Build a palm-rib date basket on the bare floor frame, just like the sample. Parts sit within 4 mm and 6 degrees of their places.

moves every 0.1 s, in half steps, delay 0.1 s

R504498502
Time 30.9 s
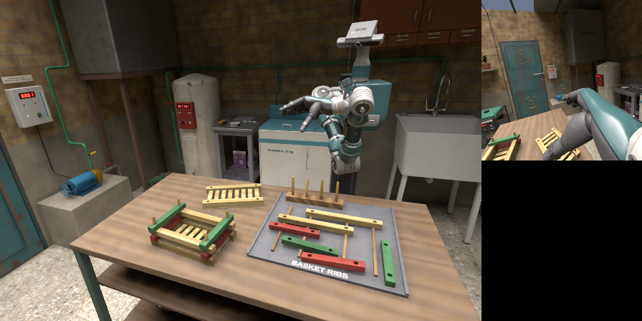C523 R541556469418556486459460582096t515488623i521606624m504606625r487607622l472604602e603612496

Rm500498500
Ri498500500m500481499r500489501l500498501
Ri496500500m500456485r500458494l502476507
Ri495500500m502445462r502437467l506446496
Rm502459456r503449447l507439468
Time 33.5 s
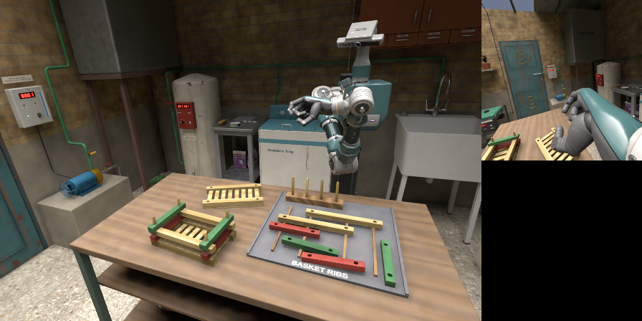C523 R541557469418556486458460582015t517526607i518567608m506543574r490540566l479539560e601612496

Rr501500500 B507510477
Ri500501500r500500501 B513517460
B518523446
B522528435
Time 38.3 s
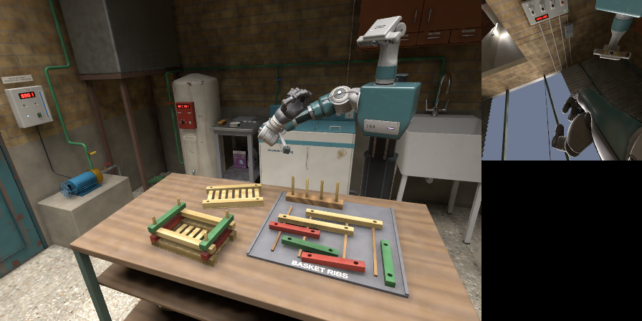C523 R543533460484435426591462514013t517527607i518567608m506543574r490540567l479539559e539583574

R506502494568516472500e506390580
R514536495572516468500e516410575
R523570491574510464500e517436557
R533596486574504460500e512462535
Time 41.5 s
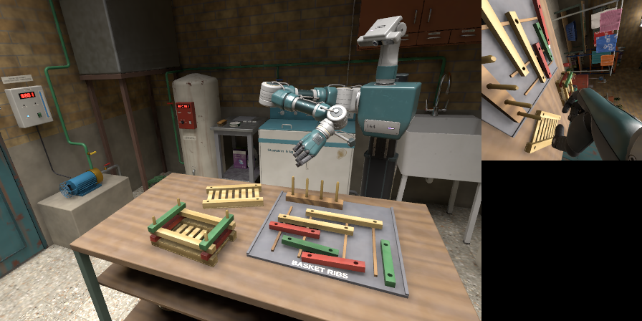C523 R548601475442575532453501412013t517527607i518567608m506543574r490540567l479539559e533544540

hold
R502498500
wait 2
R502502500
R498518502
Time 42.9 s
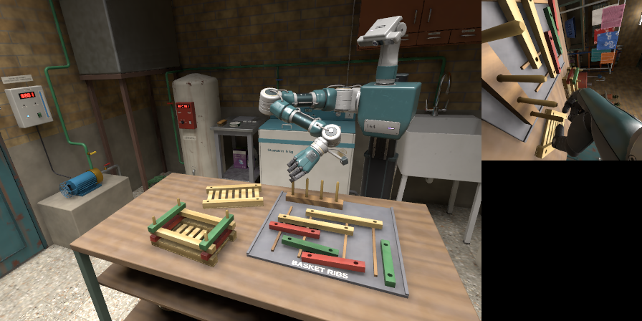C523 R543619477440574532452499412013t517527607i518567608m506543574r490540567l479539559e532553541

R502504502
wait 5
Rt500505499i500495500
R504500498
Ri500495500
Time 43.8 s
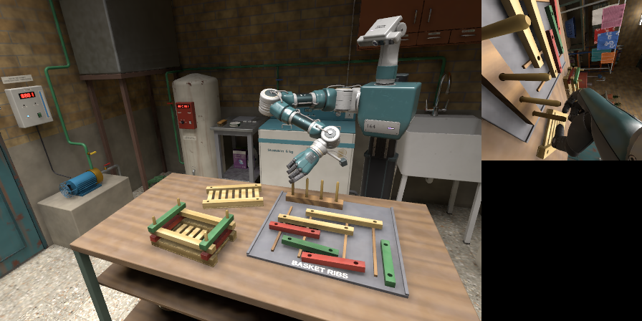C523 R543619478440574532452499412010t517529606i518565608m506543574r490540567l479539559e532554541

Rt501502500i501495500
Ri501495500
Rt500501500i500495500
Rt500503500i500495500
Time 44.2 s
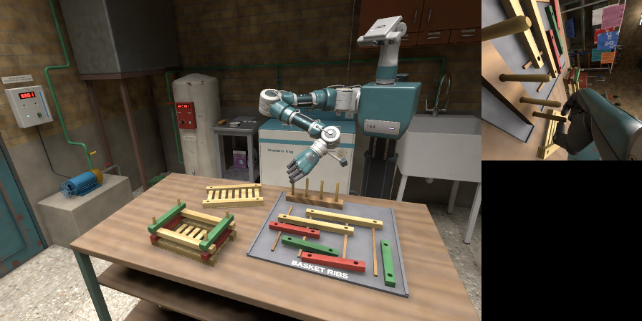C523 R543620477440574532452499412003t518533606i519559608m506543574r490540567l479539559e532554541

Rt500503500i501495500
Rt500504500i501495500
Rt500500499i500499499r500500499
Rt500501499i500498498m500500498r500500497l500501498
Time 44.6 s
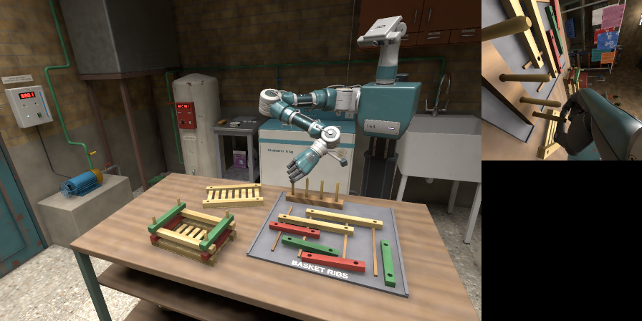C523 R543619477440574532452499412000t517535607i519555609m506543574r490540567l479539559e532554541

Rm500500497
Rt501503499i501497499m500500497r500500497l501500497
R502498500m500500497r500500497l501501498
Rm500500497l500501498
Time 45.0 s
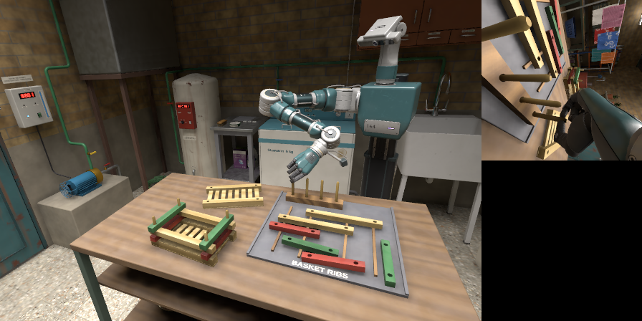C523 R543620477440574532452499412000t518534606i519555608m506543571r490540563l479539556e532554541

Rt500503499r500501498
Rm500501498r500501498l500500499
Ri500497498l501499500
Rm500500499l501499500
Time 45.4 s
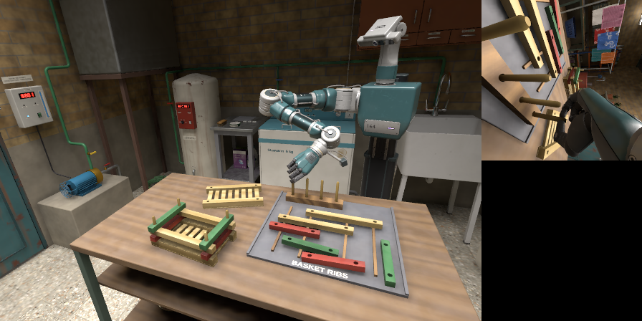C523 R543619477440574532452499412000t518535606i519555608m506544568r490541560l478540555e532554541

hold
hold
Rl501499500
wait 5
R504484500
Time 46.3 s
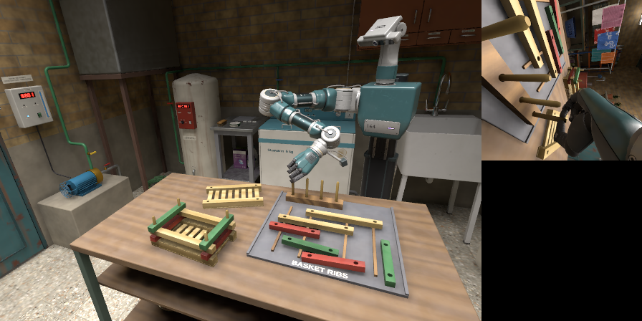C523 R543619477440574532452499412000t518535606i519555608m506544567r490541560l479539555e532554541

R504468500
R502454500
R494450506
R471452524500504500500
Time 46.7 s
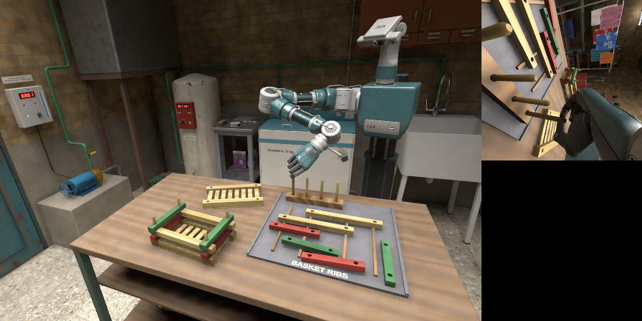C523 R542612478440574532452499412000t518535606i519555608m506544567r490541560l479539555e532551544

R447460545500508498500e501482588
R426474562500510498500e506492610
R418486570500512500500e512504613
R414498571502512500500e518514609
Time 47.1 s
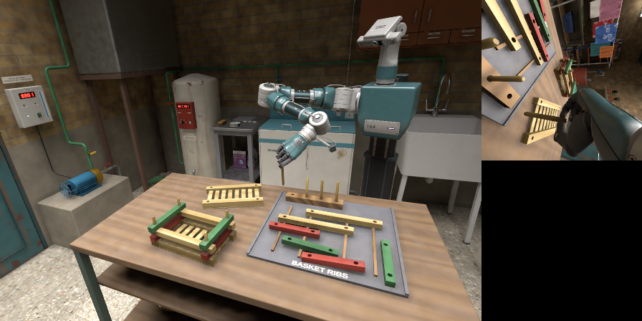C523 R529606489443574535447499415000t518535606i519555608m506544567r490541560l479539555e533549563

R416504570502512500500e522522601
R420510564500510500500e525522592
R429514558500508500500
R447524545500506500500
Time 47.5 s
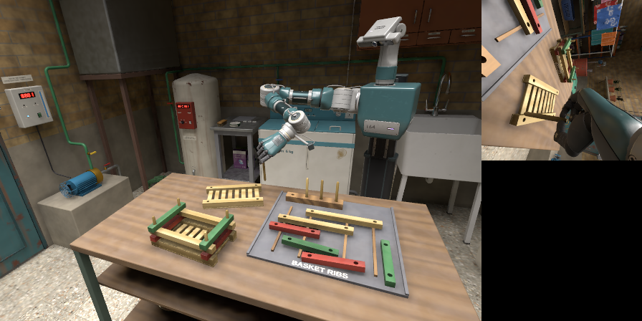C523 R513608502446574540441500419000t518535606i519555608m506544567r490541560l479539555e537553581

R468528530
R487520513
hold
hold
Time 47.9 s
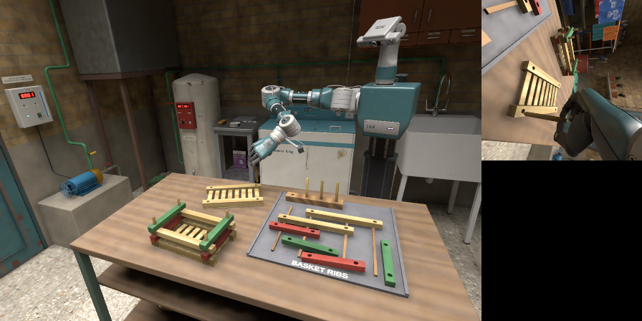C523 R508612506447574541440500420000t518535606i519555608m506544567r490541560l479539555e539555585

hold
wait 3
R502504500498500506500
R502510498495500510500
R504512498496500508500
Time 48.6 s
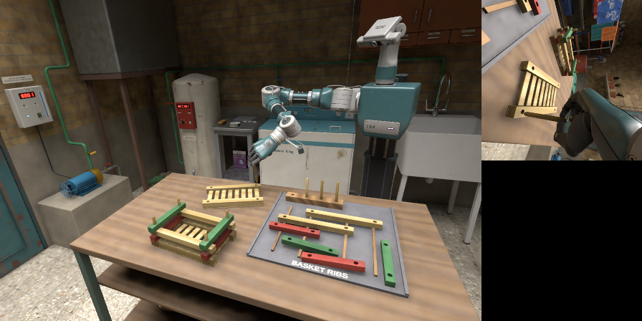C523 R508613505445573539440497420000t518535606i519555608m506544567r490541560l479539555e539555585

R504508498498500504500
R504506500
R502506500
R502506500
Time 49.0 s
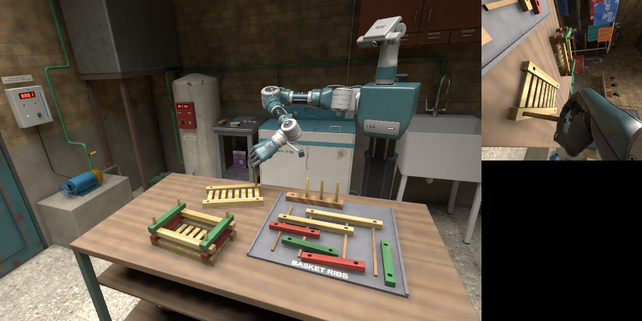C523 R508615505443573539440495420000t518535606i519555608m506544567r490541560l479539555e539556584

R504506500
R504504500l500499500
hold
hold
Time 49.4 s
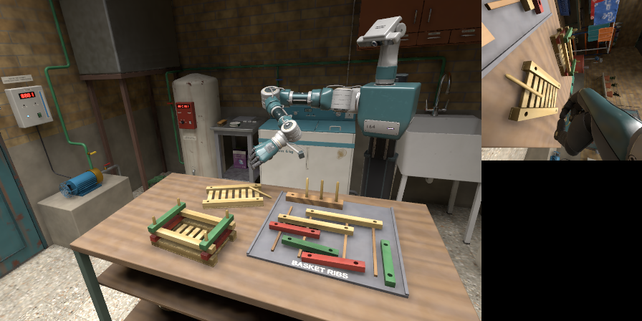C523 R508616505443573539440496420000t518537605i519552607m506544567r490541560l479538555e539556584

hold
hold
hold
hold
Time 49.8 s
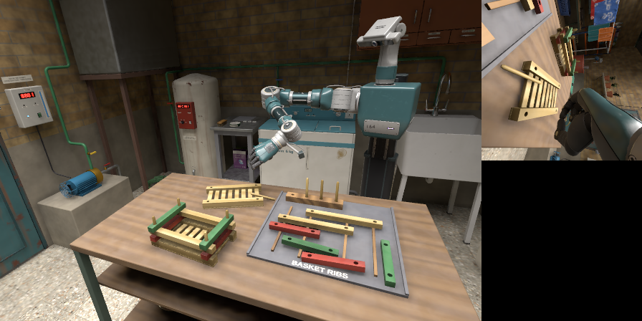C523 R508616505443573539440496420000t518537605i519552607m506544567r490541560l479538555e539556584

hold
hold
R515510483502490502500t500496501i499508501m500500506r500499505l500501503
R528520465504480502500t500491502i498514501
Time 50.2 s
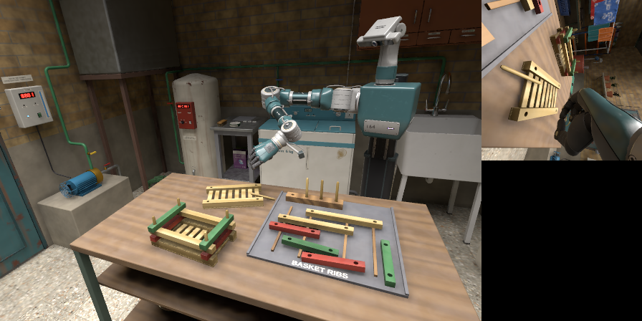C523 R508616504442572538441496419000t518537605i519554607m506543568r490541561l479538555e538556584

R539530450504468502500t499491502
R541532446504462502500m500500502r500500502l500500502e491502475
R541534448504460502500t500498499m500500502e491502475
R539534448504460504500t500499499l500500501e491510477
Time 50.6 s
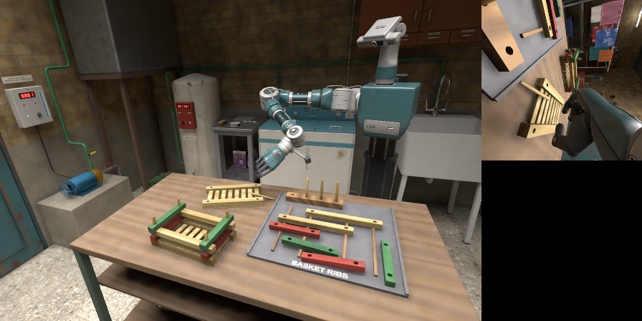C523 R515623493434570525462497408012t517528607i517566608m506543574r490540565l479538559e536556577

R539536448504460504500l500501501
R535538450504462504500
R522542461502470502500
R509544476502482502500
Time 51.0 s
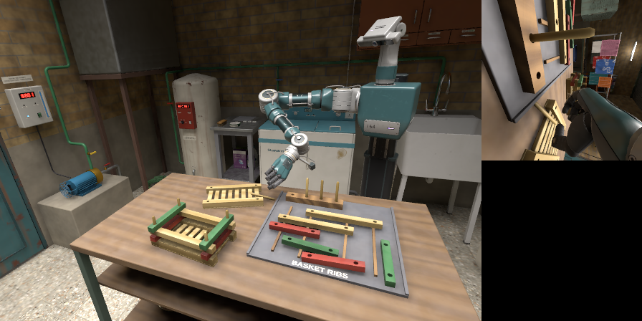C523 R521631483427568510486499401012t517528606i517566608m506543574r490540566l478539560e534559572

R502530492500492500500
R502512498
hold
hold
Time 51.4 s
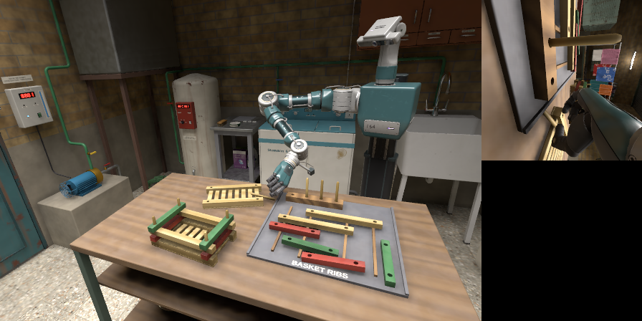C523 R521635482427568507490499401012t517528606i517566608m506543574r490540566l478539560e534561571

hold
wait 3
R496516500
R490530501
R488536501500498500500
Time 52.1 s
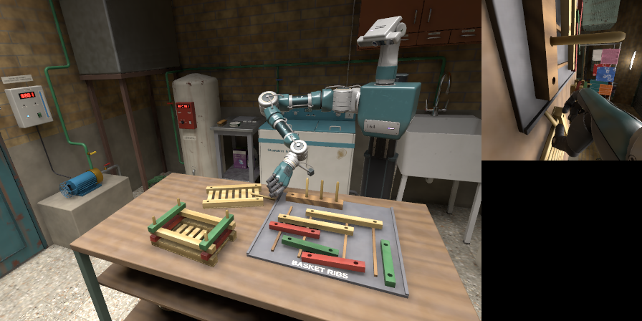C523 R520638482427568507490500401012t517528606i517566608m506543574r490540566l478539560e534562570

R492526502
R498514502
hold
hold
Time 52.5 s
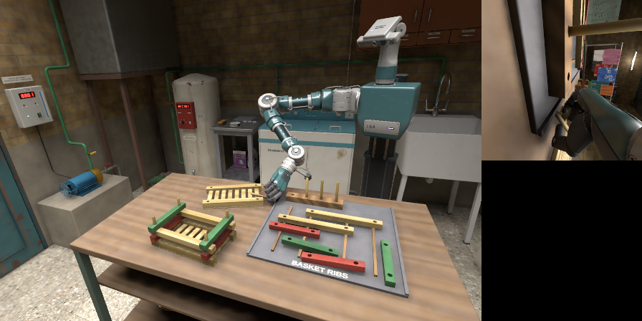C523 R519641482427568506491499400012t517528606i517566608m506543574r490540566l478539560e534563570

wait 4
Rt500505500i500495500
hold
Ri500495500
Ri501495500
Rt500501500i501495500
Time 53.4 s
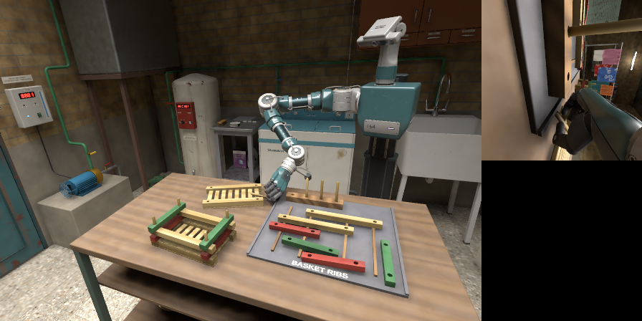C523 R519641482427568506491499400005t517532606i518561608m506543574r490540566l478539560e534563570

Rt500501500
Rt500503500i500497500
Rt500503500
Rt500504500i500499500
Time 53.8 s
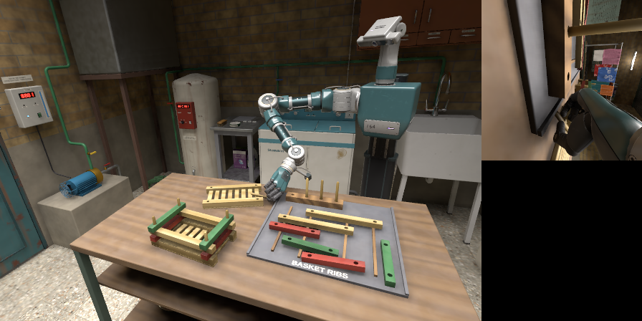C523 R519641482427568506491499400000t517535606i519557608m506543574r490540566l478539560e534563570

Rt500501499i500498499m500500499
Rt501504497i501493497m500500497r500500498l501500498
Rt501506496i502492495r500500497
Ri501493496m500500497l501500497
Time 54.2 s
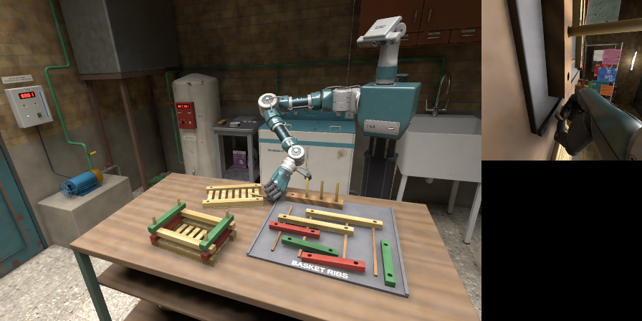C523 R519641482427568506491499400000t517535606i519555608m506543572r490540565l479539559e534563570

Rm500500497r500500497
Rt501506497i501494497m500500497r500500497l501500497
Rt501505498m500500497r500500497
Ri501495498m500500497r500500497l500500498
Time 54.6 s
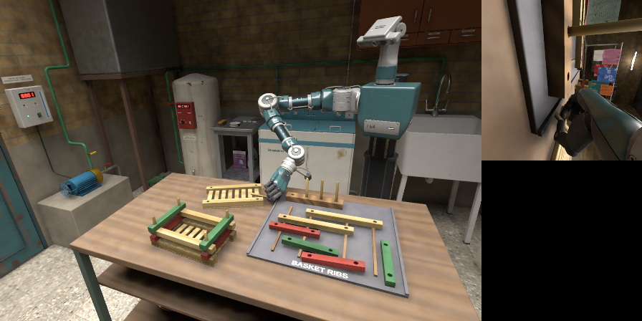C523 R519641482427568506491499400000t518535606i519555608m506544569r490540561l479539555e534563570

Rl501498501
R502500500
Rm500500499
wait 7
R502492500
R502484500
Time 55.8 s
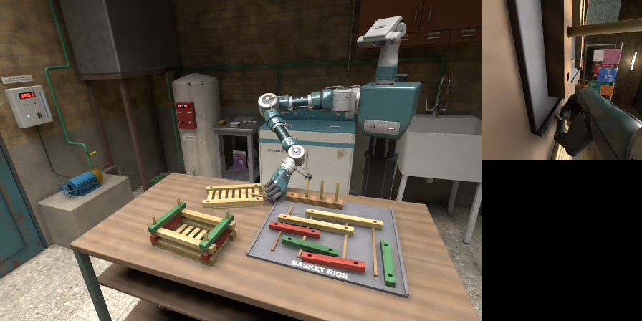C523 R519641482427568506491499400000t518535606i519555608m506544566r491540559l480537556e534563570

R502476498
R502474498
R502470498
R502470500
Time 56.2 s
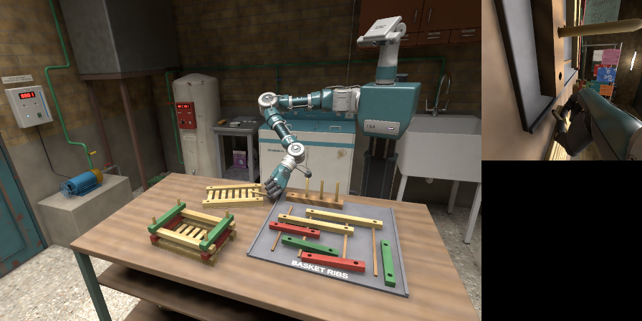C523 R518637482427568506491499400000t518535607i519555608m506544566r491540559l480537556e534562572

R502478500
hold
hold
hold
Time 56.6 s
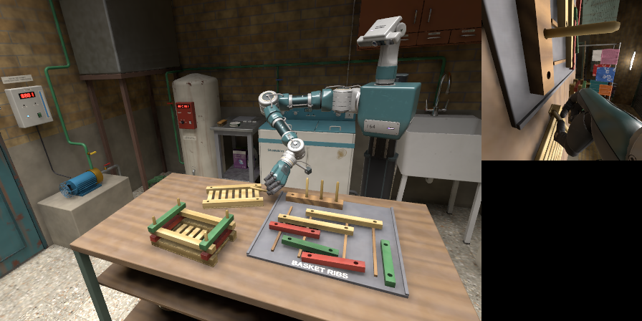C523 R518634482427568506491499400000t518535607i519555608m506544566r491540559l480537556e535561573

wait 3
R502488500500502496500
R500478500500506492500
R498472498497510482500
R498476496495512474500
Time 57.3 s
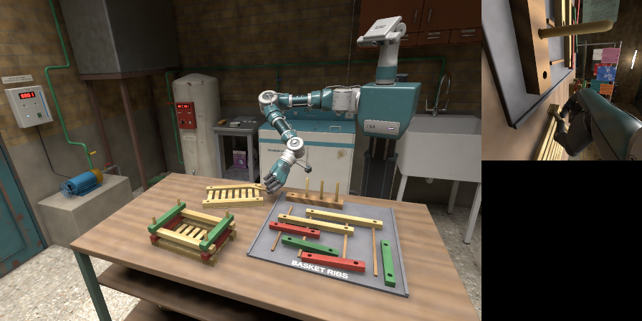C523 R518631482430571508488500401000t518535607i519555608m506544566r491540559l480537556e535559574

R496476496494514468500
R494478496494516464500
R494478496492518462500
R494480496492518464500
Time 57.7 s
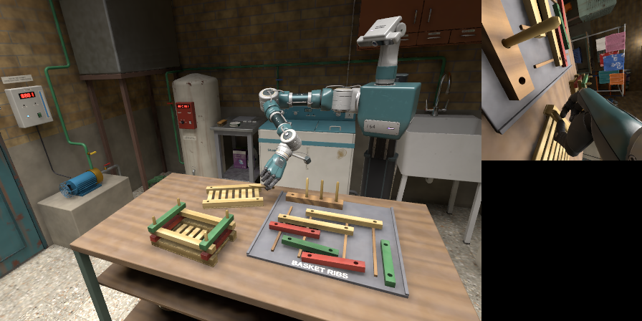C523 R518628481449585511478500402000t518535607i519555608m506544566r491540559l480537556e536556576

R494482496490518463500
R492482498490518463500e504488508
R492484498488518463500e504490508
R494484496486516465500e505492512
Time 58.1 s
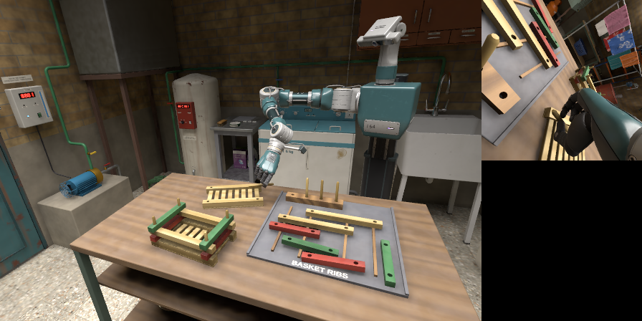C523 R517625480474596510466501406000t518535607i519555608m506544566r491540559l480537556e536554578

R494488498486516465500
R492484498486516465500
R492484498484518465500
R492486496482518467500
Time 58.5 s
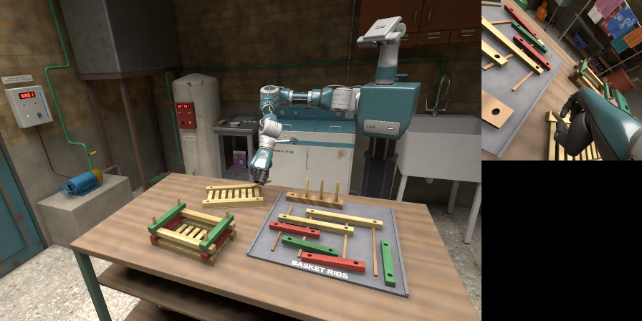C523 R516622479499600502456501410000t518535607i519555608m506544566r491540559l480537556e537554580

R494490498482518467500
R494490498482518467500
R492490498480516469500
R492490498480516469500
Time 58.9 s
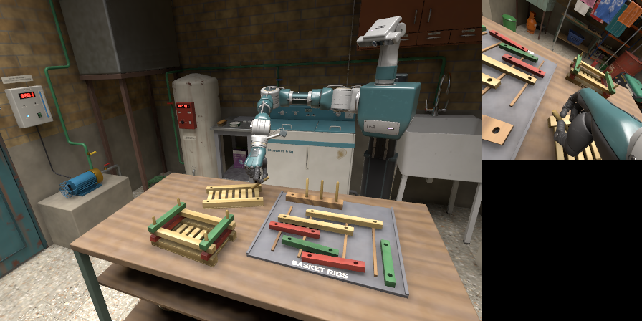C523 R515620478521597488445501416000t518535607i519555608m506544566r491540559l480537556e538556583

R494490498480516469500
R494490498478518471500
R494490498476518471500
R494490498476518471500
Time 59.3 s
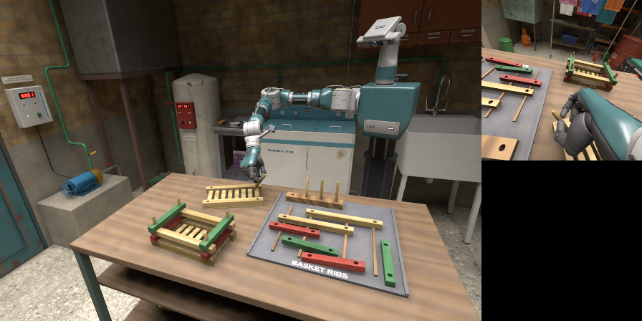C523 R513618477538588470436502423000t518535607i519555608m506544566r491540559l480537556e539558586

R494490498475516473500
R494492496473516473500
R496492496473518473500
R496492494471518472500
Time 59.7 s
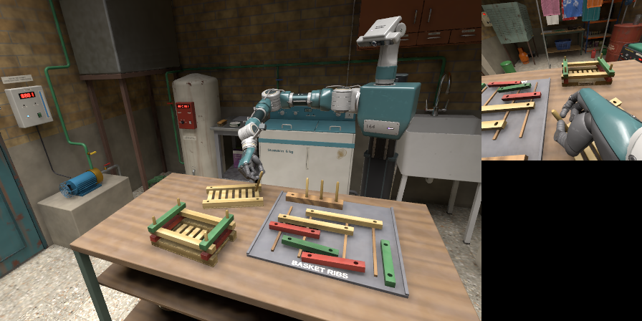C523 R512616476550572451429502430000t518535607i519555608m506544566r491540559l480537556e540560588

R496492492473516476500
R494498494475514479500
R496510496481512485500
R500524498488508491500
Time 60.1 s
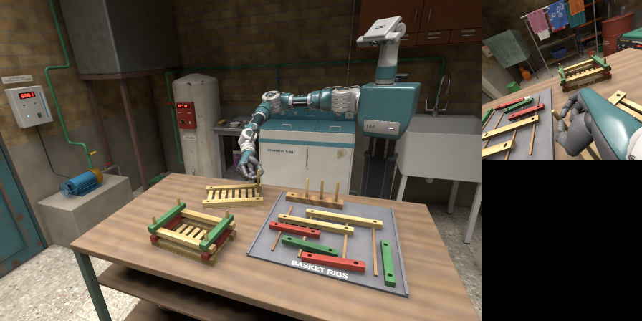C523 R510615474554553435422503438000t518535607i519555608m506544566r491540559l480537556e541564589

R502518500494504496500
R504506500
hold
hold
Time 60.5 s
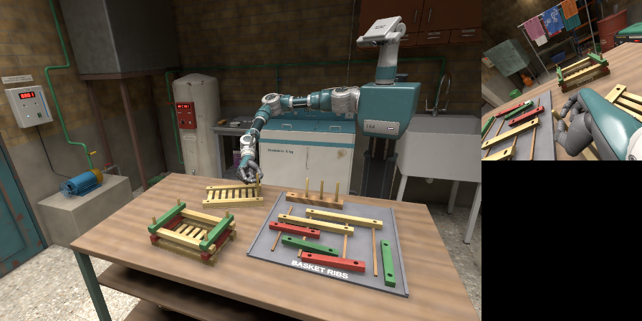C523 R510618474554549432420503440000t518535607i519555608m506544566r491540559l480537556e541565588

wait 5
R504498498
hold
hold
R502496498
hold
hold
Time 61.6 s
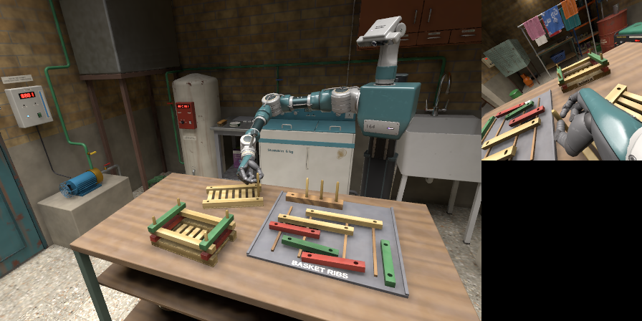C523 R510617473554549432420503440000t518535607i519555608m506544566r491540559l480537556e541565588

R500504504
R496508506498500502500
R496510506
R500508502
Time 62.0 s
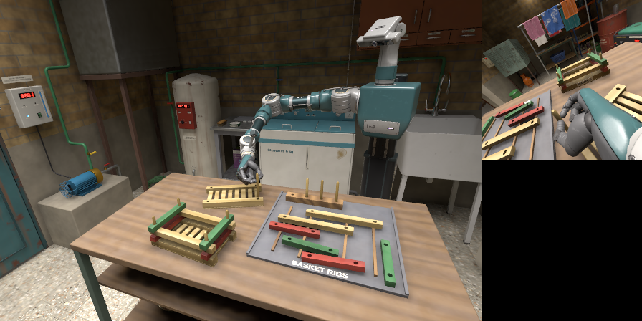C523 R509619474553549431420502440000t518535607i519555608m506544566r491540559l480537556e541567588

R502506500
R504506500
R504508500
R504506500
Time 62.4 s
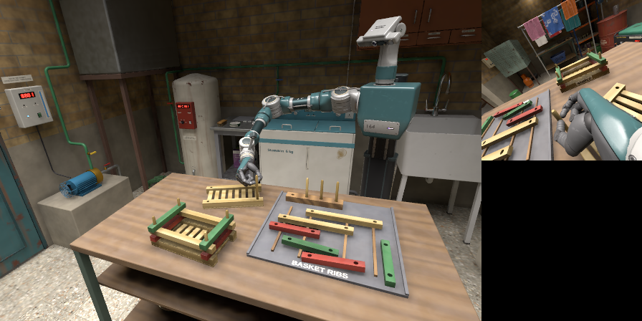C523 R509620474553549431420502439000t518535607i519555608m506544566r491540559l480537556e541569588

hold
R502500500
hold
hold
hold
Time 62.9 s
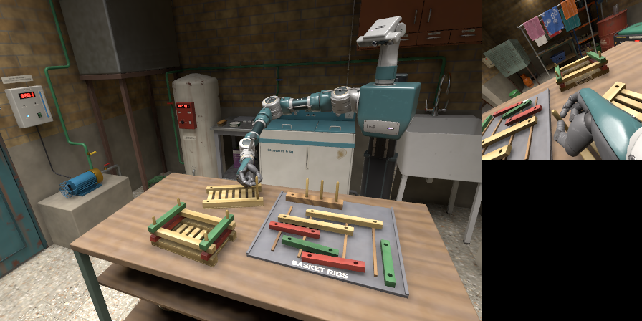C523 R509621474553549431420502440000t518535607i519555608m506544566r491540559l480537556e541569588

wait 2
R504508500
R504520500
R504524502
R502518502
R502510500
